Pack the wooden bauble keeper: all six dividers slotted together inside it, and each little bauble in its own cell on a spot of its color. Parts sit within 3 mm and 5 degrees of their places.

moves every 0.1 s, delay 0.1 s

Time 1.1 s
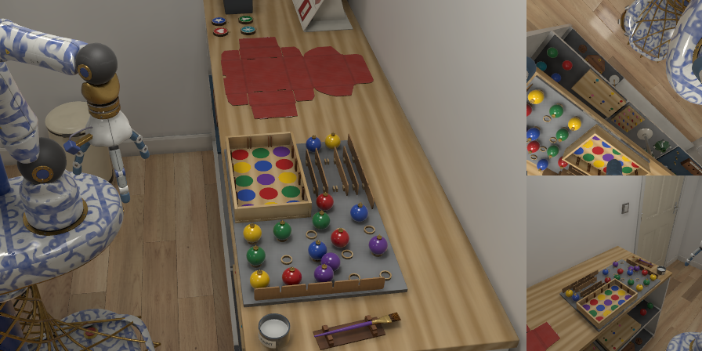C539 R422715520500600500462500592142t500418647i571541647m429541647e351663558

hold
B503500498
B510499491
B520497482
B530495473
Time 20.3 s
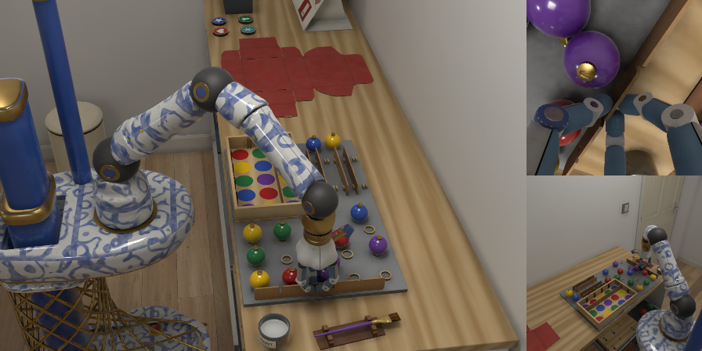C539 R526784507500600500512500401006t500489647i510507646m493505648e471689557

R500494500t500513493i487492493m512492491
R500488500i489492494
R500480500i491492494m510491493
R499473503500499500500
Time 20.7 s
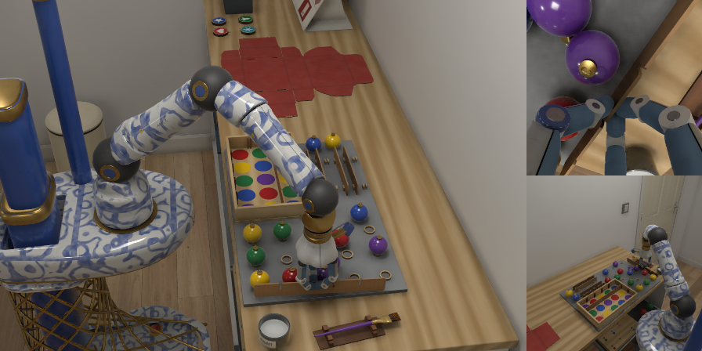C539 R526783507500600500512500401001t500491646i507506645m494505646e471688557

R496468513500494500500i492492494
R492468525500488500500
R488477537500483501500
R485487547500479501500
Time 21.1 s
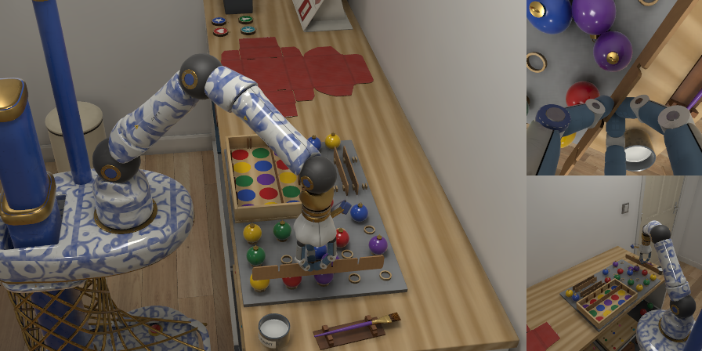C539 R525771510501600500518500402001t500491646i506505645m494505646e464681561

R483495552500476501500
R482498553500475501500
R482500553500476502500
R482500554501476502500i493491494m509490493
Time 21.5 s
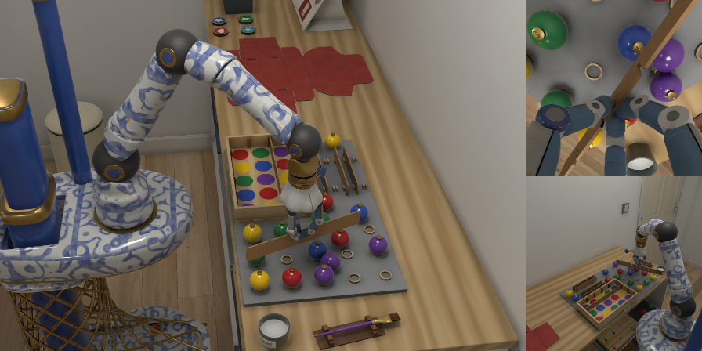C539 R517766533500600499552499415001t500491646i507505645m494505646e452672569

R481500554501475501500
R481499553501475501500
R482499554501475501500
R483500554501476501500
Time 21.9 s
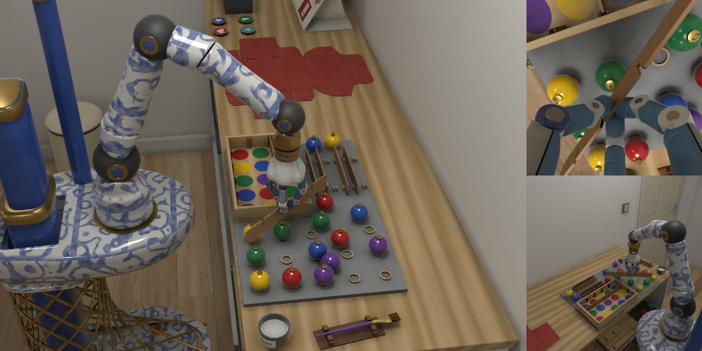C539 R509766556499600499579500439001t500491646i507505645m494505646e440667574

R482500554501476502500
R481500553501475502500
R482500553501475501500
R482500552501476501500
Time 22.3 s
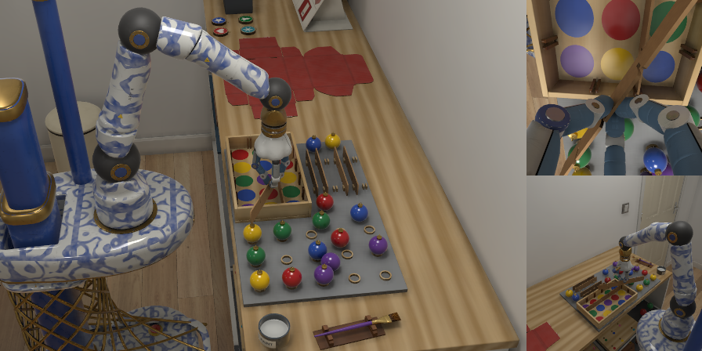C539 R502766579498600499596502471001t500491646i507505645m494504646e433664577

R483502549502478501500
R486504543502480501500i494491495m508490493
R490506530501486501500
R494509519501492501500
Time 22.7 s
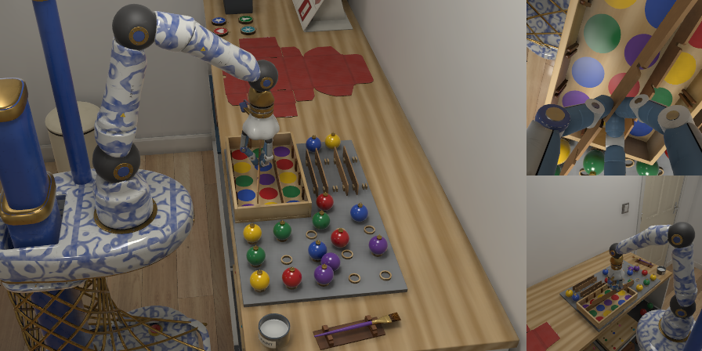C539 R495767600498600499600502504001t500491646i507505645m494504646e430664580

R497508509501496501500
R499506502
R500504499
hold
